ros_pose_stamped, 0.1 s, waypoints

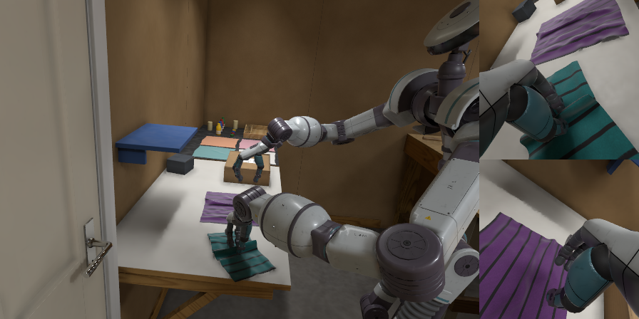R 639 -282 966, 0 1 -100, 100 -1 0, 46, tips 21 25 153, 30 91 154, 6 91 154. L 649 103 861, 0 0 -100, -44 90 0, 7, tips 21 -44 153, 30 -70 155, 6 -71 155. Base. Camera 620 1102 1509, 4 -95 -32, -100 -7 7
right_pose: {position: {x: 0.6393, y: -0.2816, z: 0.9665}, orientation: {x: -0.711, y: -0.703, z: -0.002, w: 0.001}}
right_gripper: {position: 0.0457}
right_thumb: {thumb_x: 0.0215, thumb_y: 0.0250, thumb_z: 0.1530}
right_index: {index_x: 0.0296, index_y: 0.0912, index_z: 0.1541}
right_middle: {middle_x: 0.0056, middle_y: 0.0910, middle_z: 0.1544}
left_pose: {position: {x: 0.6494, y: 0.1032, z: 0.8610}, orientation: {x: -0.228, y: 0.974, z: 0.002, w: 0.000}}
left_gripper: {position: 0.0067}
left_thumb: {thumb_x: 0.0211, thumb_y: -0.0435, thumb_z: 0.1534}
left_index: {index_x: 0.0300, index_y: -0.0699, index_z: 0.1549}
left_middle: {middle_x: 0.0057, middle_y: -0.0713, middle_z: 0.1545}
base: {forward: 0.0000, left: 0.0000, turn_left: 0.000}

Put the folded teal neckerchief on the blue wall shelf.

right_pose: {position: {x: 0.6405, y: -0.2810, z: 0.9658}, orientation: {x: -0.711, y: -0.703, z: -0.003, w: 0.005}}
right_gripper: {position: 0.0450}
right_thumb: {thumb_x: 0.0214, thumb_y: 0.0250, thumb_z: 0.1529}
right_index: {index_x: 0.0295, index_y: 0.0912, index_z: 0.1540}
right_middle: {middle_x: 0.0056, middle_y: 0.0912, middle_z: 0.1544}
left_pose: {position: {x: 0.6492, y: 0.1041, z: 0.8563}, orientation: {x: -0.234, y: 0.972, z: 0.002, w: 0.000}}
left_gripper: {position: 0.0000}
left_thumb: {thumb_x: 0.0212, thumb_y: -0.0476, thumb_z: 0.1534}
left_index: {index_x: 0.0300, index_y: -0.0658, index_z: 0.1548}
left_middle: {middle_x: 0.0057, middle_y: -0.0679, middle_z: 0.1545}
base: {forward: -0.0001, left: -0.0005, turn_left: 0.000}
